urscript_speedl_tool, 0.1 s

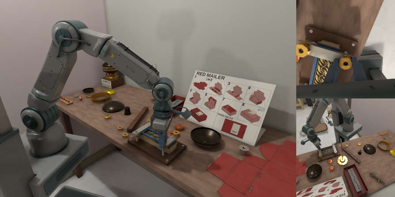R 45 448 590, 0 100 1, -33 1 -95, 27. Base. Camera 528, -1 40 92, 100 3 0

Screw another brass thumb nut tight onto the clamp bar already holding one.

speedl(in_tool([0.000, 0.000, 0.000, 0.01, 0.01, 2.04]), a=5)
rq_move(255)
set_base([0.000, 0.000, 0.00])
